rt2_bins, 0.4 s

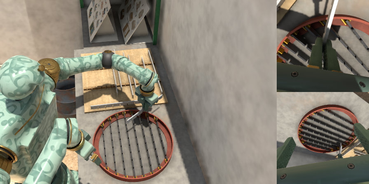R 370 -129 311, 10 26 -96, -89 45 3, 110. L 528 288 99, -1 0 -100, 81 -59 -1, 5. Base. Camera 612 -595 1176, -9 67 -74, 98 17 3

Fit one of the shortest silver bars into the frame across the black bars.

0 128 128 128 128 128 128 0 145 54 128 128 128 84 255 128 128 128
